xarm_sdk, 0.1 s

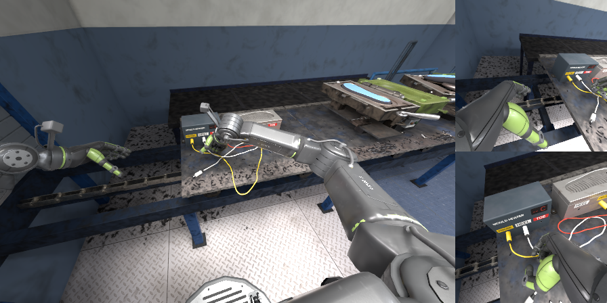R 583 -51 57, 12 65 -75, 78 -53 -34, 11, tips 17 29 106, 17 65 108, 6 43 74, -10 40 66, -21 39 60. L 546 226 102, -5 -67 -74, -100 -3 9, 96, tips 15 12 123, 21 -106 124, 4 -106 125, -13 -107 122, -28 -104 102. Base. Camera 101 -19 473, 72 -20 -67, -27 -96 0
right.set_servo_cartesian([582.7, -51.3, 56.7, -155.7, -34.9, 41.1])
right.set_gripper_position(93)
right.move_thumb(17.2, 28.7, 106.1)
right.move_index(17.4, 65.0, 108.1)
right.move_middle(6.1, 43.4, 73.9)
right.move_ring(-9.7, 40.4, 65.7)
right.move_little(-21.0, 38.8, 60.0)
left.set_servo_cartesian([546.3, 226.0, 101.9, 173.1, -41.9, -83.8])
left.set_gripper_position(850)
left.move_thumb(15.1, 12.0, 123.1)
left.move_index(21.1, -105.7, 124.2)
left.move_middle(4.0, -106.2, 125.3)
left.move_ring(-12.5, -106.9, 121.5)
left.move_little(-28.1, -104.4, 102.2)
base.move(0.0, 0.0, 0.0)

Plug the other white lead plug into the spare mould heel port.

right.set_servo_cartesian([566.9, -46.5, 57.3, -160.2, -36.6, 56.2])
right.set_gripper_position(94)
right.move_thumb(16.6, 29.1, 106.8)
right.move_index(17.3, 64.5, 108.0)
right.move_middle(5.7, 43.4, 74.0)
right.move_ring(-9.7, 40.4, 65.4)
right.move_little(-20.8, 38.7, 60.0)
base.move(0.2, 0.0, 0.0)
